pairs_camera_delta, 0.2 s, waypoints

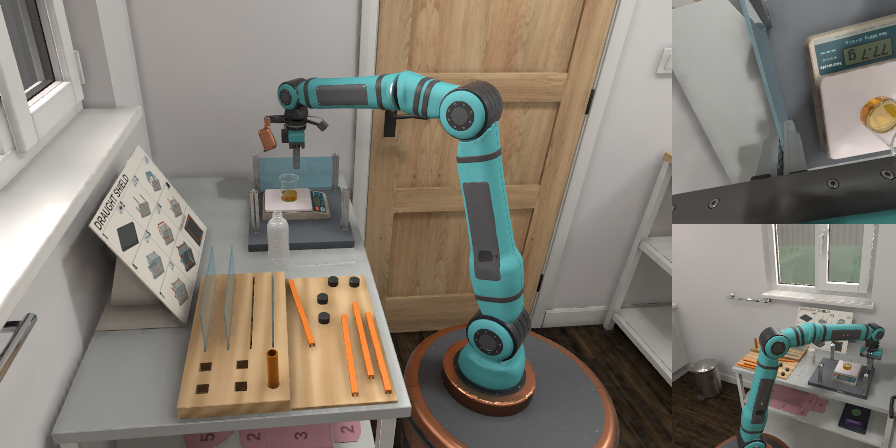R -125 -189 1629, -2 87 50, 11 50 -86, 2. Base. Camera 1572, 2 -87 -50

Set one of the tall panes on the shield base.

position x=-1 y=+0 z=+1 rotation rx=-0.1 ry=+0.2 rz=-0.1 grip=-2 | base forward=+0 left=+0 turn_left=+0.0
